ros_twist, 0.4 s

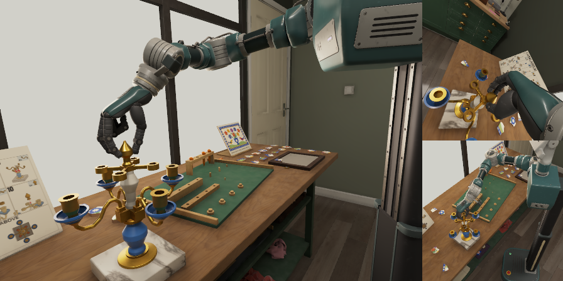R 522 108 292, 0 0 -100, 77 63 0, 21, tips 13 29 124, 24 64 125, 5 66 125, -10 43 56, -22 41 51. Base. Camera 248 552 399, 19 -96 -19, -98 -18 -4

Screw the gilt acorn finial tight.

twist: {linear: {x: 0.003, y: 0.000, z: -0.001}, angular: {x: -0.01, y: 0.00, z: -0.94}}
gripper: {position: 0.005}
thumb: {thumb_x: 0.000, thumb_y: 0.002, thumb_z: -0.001}
index: {index_x: 0.000, index_y: 0.000, index_z: 0.000}
middle: {middle_x: 0.000, middle_y: 0.000, middle_z: 0.000}
ring: {ring_x: 0.000, ring_y: 0.000, ring_z: 0.000}
little: {little_x: 0.000, little_y: 0.000, little_z: 0.000}
cmd_vel: {linear: {x: 0.000, y: 0.000}, angular: {z: 0.000}}
